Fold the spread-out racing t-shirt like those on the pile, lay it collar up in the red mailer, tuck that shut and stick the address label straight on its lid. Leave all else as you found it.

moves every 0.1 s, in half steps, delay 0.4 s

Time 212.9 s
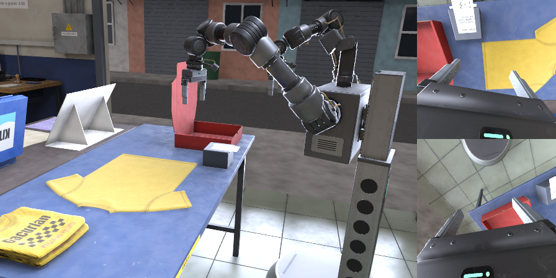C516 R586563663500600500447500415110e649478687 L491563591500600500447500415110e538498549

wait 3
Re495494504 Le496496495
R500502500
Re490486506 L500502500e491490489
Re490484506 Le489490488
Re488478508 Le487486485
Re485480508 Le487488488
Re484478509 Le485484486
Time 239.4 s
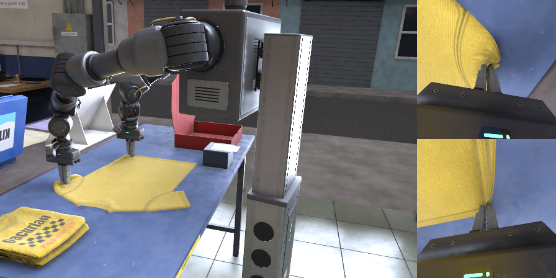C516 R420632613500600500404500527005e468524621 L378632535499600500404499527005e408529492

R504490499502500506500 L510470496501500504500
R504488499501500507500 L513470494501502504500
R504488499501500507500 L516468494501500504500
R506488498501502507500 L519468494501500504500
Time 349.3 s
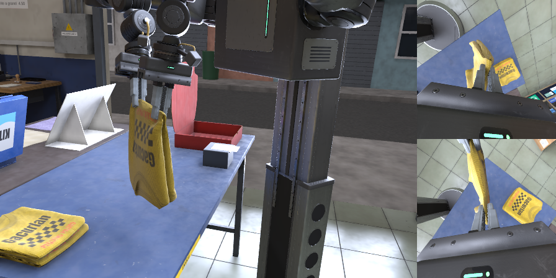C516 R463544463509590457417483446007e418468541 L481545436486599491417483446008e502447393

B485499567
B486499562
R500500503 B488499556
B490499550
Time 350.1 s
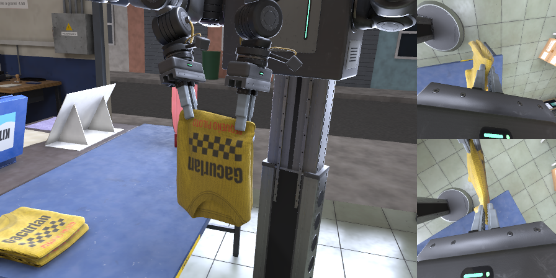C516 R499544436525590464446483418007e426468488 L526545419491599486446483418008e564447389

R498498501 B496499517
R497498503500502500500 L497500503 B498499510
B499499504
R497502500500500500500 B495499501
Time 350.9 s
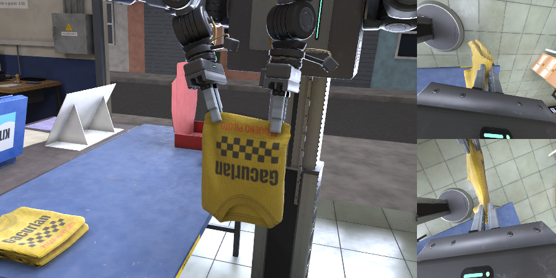C516 R512544432530590468457483411007e434468471 L541545418493599484458483411008e585447394

B457500495
B452500496
B446500495
B442500496
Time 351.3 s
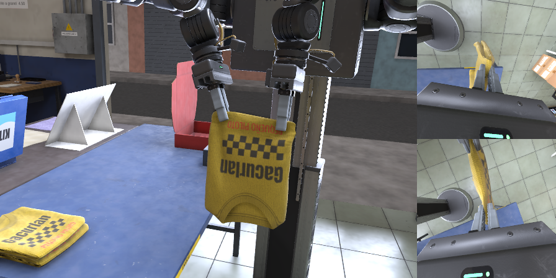C516 R517545440530590469458483411007e438468477 L546546426493599485458483411008e590447401

B438501496
B434501496
B431501497
B431501498
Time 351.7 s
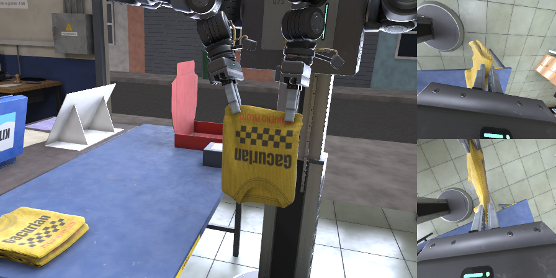C516 R526545460530590468458483411007e447468496 L555545446493599485458483411008e599447420

L500500500 B429501498
B429501500
B431501500
B433500501
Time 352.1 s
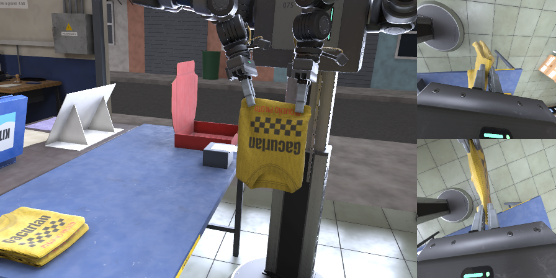C516 R537544484530590468457483411007e459468523 L566545470493599484458483411008e610447445

B435500501
B440500500
B444501499
B450500500
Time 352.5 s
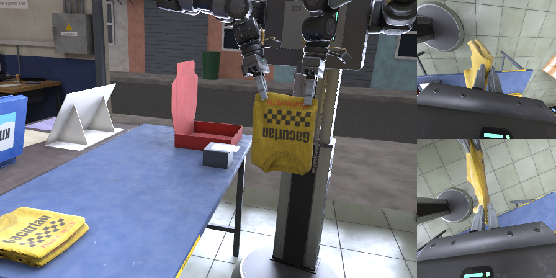C516 R552544515529590468456483412007e473468551 L581545501493599484457483411008e623447473

B455500501
B463500500
B469500499
B476500500
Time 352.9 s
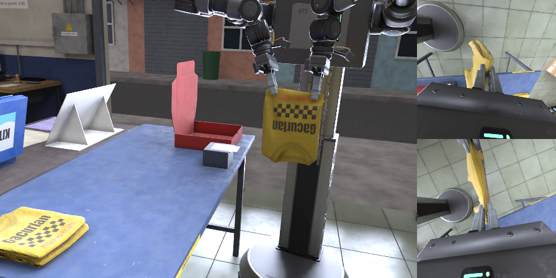C516 R563544539529590468456483412007e484468575 L592545525493598484457483411008e635447497

B484500500
B493500500
B498500499
B500500494
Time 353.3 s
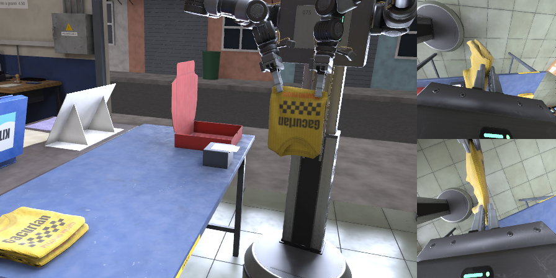C516 R570544553529590468456482412007e492468591 L599545539493598484457483411008e643447513

B500500486
B500500477
B500500470
R498498507 L497498505500502500500 B500500463
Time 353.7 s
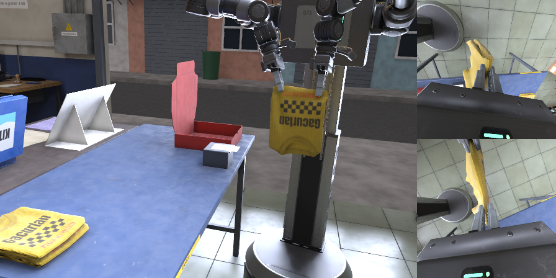C516 R571544556529590468456482412007e494468595 L600545542493598484457483411008e644447517

B500500457
L499500498500500500500 B500500451
R499500498 L500500500 B500500445
B500500439
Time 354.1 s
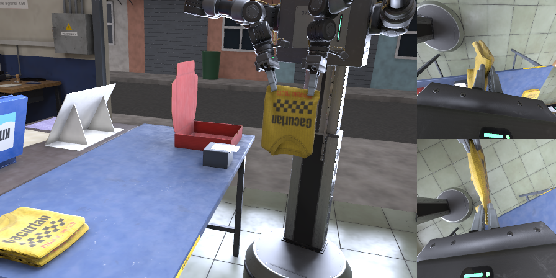C516 R565544560527590466450483415007e491468604 L593545544491599485450483415008e636447516

B500500435
B500500431
R500500503 B500500426
B500500424
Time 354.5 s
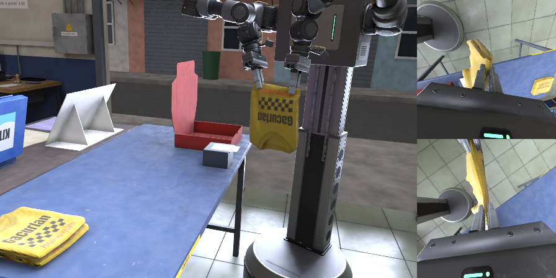C516 R552544572521590462437483424007e487468625 L577545551489599487437483424008e618447517

R501500502500502500500 L500500500 B500500422
R501498502 B500500419
B500500418
B500500417
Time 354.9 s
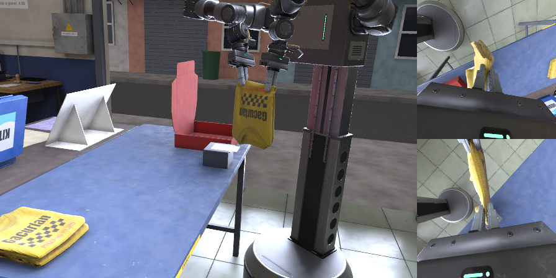C516 R539544591512590458422483440007e486468656 L558545566487599489422483440008e591447523

B500500417
B500500417
B500500419
B499500421
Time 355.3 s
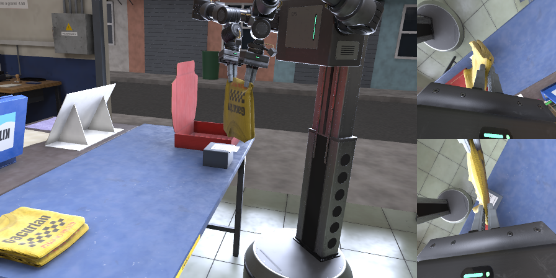C516 R529544616502590456409483461007e494468691 L542545586484599493410483460008e563447536

B499500425
B500500428
B500500432
B500500436
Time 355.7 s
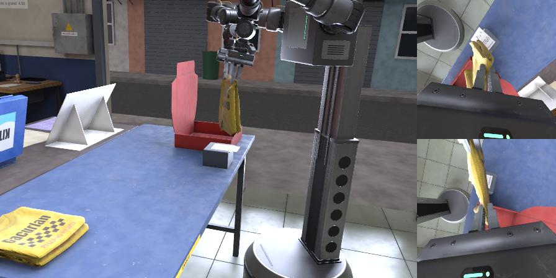C516 R525544642491590457403483485007e511468725 L530545610483599497403483484008e538447557

B500500442
B500500447
R500500497 B500500452
B500500459
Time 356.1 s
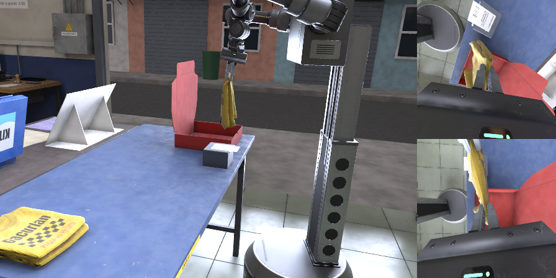C516 R528544663482590460402483504007e532468749 L526545631483599500402483503008e522447580

B500500466
L500500497 B500500473
B500500480
L499500496 B500500487
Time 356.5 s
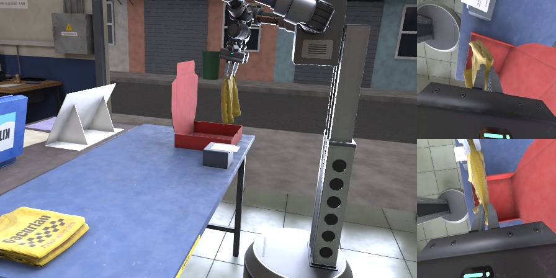C516 R533544681476590464404483522007e551468764 L526545650483599503404483521008e513447599

R499498496
hold
hold
R500500500
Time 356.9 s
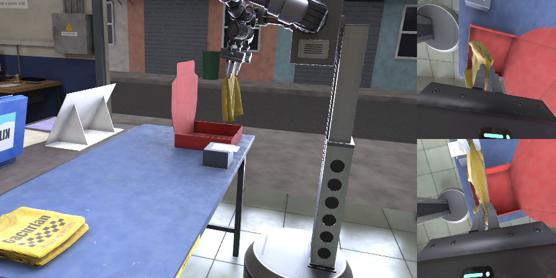C516 R536544689473590466406483529007e562468771 L527545658483599505406483528008e510447609

hold
hold
hold
hold
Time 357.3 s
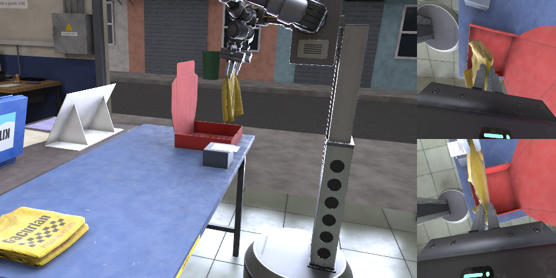C516 R536544689473590466406483530007e563468771 L527545658484599505406483529008e509447610

hold
hold
hold
hold
hold
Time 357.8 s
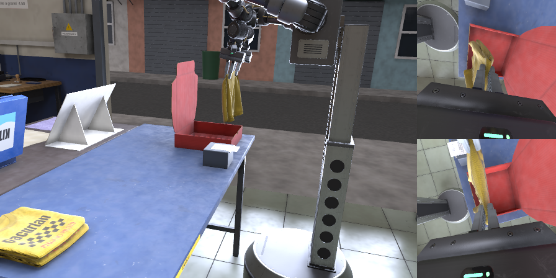C516 R536544689473590466406483530007e563468771 L527545658484599505406483529008e509447610

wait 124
R491500502500500503500 L491500502500500503500
R481500506502500506500 L481500506502500506500
R473502508504500507500 L473500508502500509500
R465502509504500510500 L467502508502500509500
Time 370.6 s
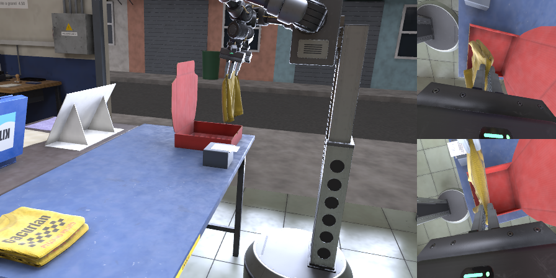C516 R536544689473590466406483530007e563468771 L527545658484599505406483529008e509447610

R461504510502500511500 L463504509504500510500
R458504513503498513500 L458504510503500513500
R454506514503498513500 L455504513505500514500
R454506514505500514500 L454506514505500514500
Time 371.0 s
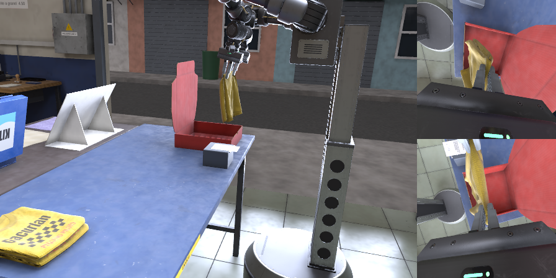C516 R532545690469589467407479529007e563468771 L523545659479598506407479528008e509448610

R452508515505500514500 L451508514505498514500
R448510514506500516500 L448510514506500516500
R447512515506500516500 L447512515505500517500e498512507
R447514515505498517500 L447512515505500517500e499510508
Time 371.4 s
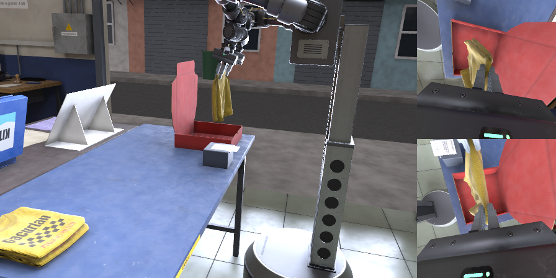C516 R523546692462587469409470528007e563471772 L514547661471595509409470528008e509449610

R445514516505498517500 L447514515505498517500
R445516519505500517500e501522504 L446516518506498516500
R445518516505500517500 L446520518505500517500
R447522515503498516500 L447522515505500517500
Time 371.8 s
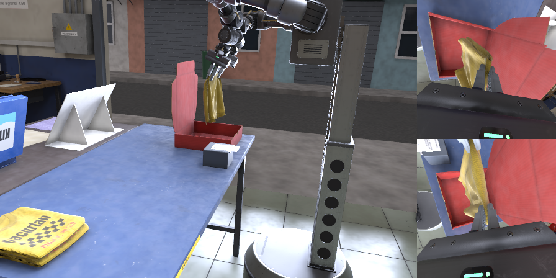C516 R513548695453584472412460526007e563475772 L503549664461591511412460526008e508452611

R448526514505498514500 L450524512506498516500
R452526515505500514500 L454526511506498516500
R458526513505500514500 L460528512505500514500
R465528512505498514500 L467530511503500513500
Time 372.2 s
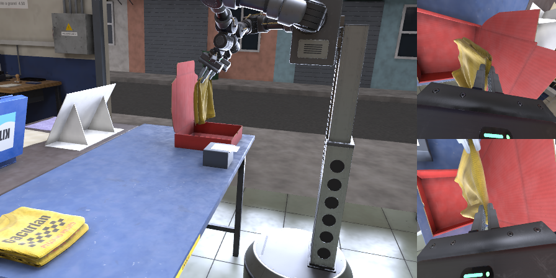C516 R501552699444579474417449524007e563480773 L492553668451586514417449524008e508456613

R471532509503500513500 L473532508502500511500
R477536507501500510500 L477534507504500510500e501528513
R481538503501500507500 L481536506502500509500e502528509
R484536503501500507500 L484536503502500506500
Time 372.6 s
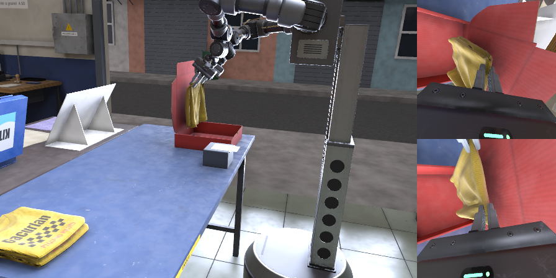C516 R492557701437574476422441521007e564487772 L483558670442580516423440521008e507463614

R487532503501500507500 L489534502501500504500
R491528502502500506500 L490528501501500504500e496534498
R496516501 L497516503501500504500e499528496
Le499512498
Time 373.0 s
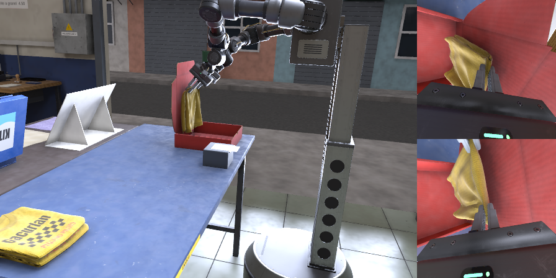C516 R487565703433570477426436520007e565494772 L478565672437576517427435520008e506470616

hold
L502498499
hold
hold
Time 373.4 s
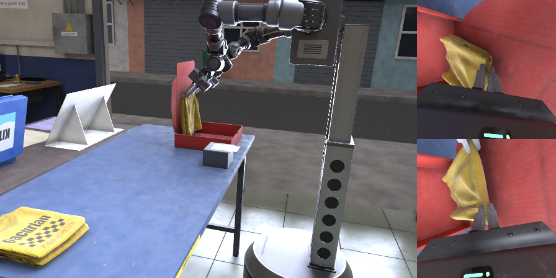C516 R485570703431568477428433519007e565499771 L477570672436575517428433520008e506476616

hold
hold
hold
hold
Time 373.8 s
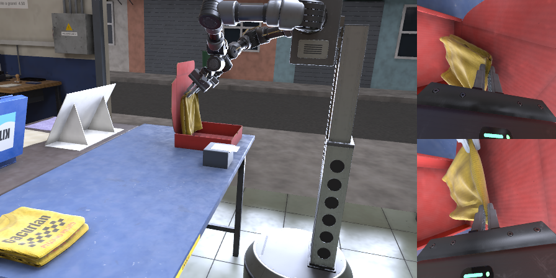C516 R485570703430568477428433519007e565499771 L477570672435574518428433520008e506476616

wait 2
R498518501498498501500 L500518500
R504538502497498500500 L504540499500500497500e501542492
R530558495495500491500 L530560492498500491500e497558487
R558566484495500483500 L556568482495500483500
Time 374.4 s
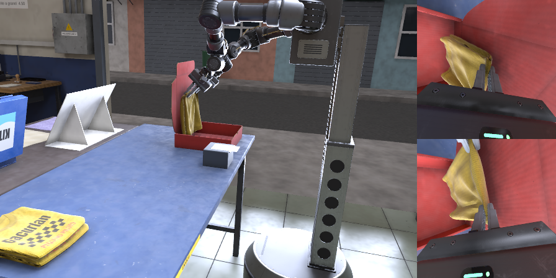C516 R485570703430568477428433519007e565499771 L477570672435574518428433520008e506476616

R575574476494500476500 L577572478494500476500
R582574475493500474500 L582572475492500473500
R585576476493502471500 L585576476491500471500
R585578476495502470500 L585578476491500471500e508548501
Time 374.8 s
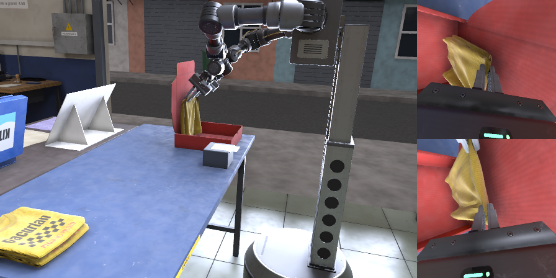C516 R487576703432569475427435520007e566503770 L479577672437576517427435520008e506483614

R582578475495500470500 L582578475493500471500e510548499
R582578475493500471500 L582578475493500471500e511550498
R581576477495500473500 L581576477492500473500
R577574478497502473500 L577574478493500474500
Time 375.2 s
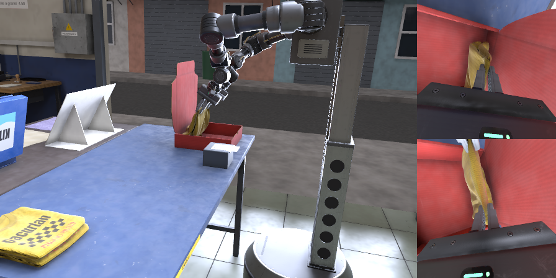C516 R503591698445579473416450523007e568510769 L495592667452587513416451523008e507493613

R571570480497500473500 L572570479494500476500
R564566481497500476500 L564566481494500476500
R553558485499500477500 L552558483493500477500
R540548488500502479500 L539546487493500480500e514530504
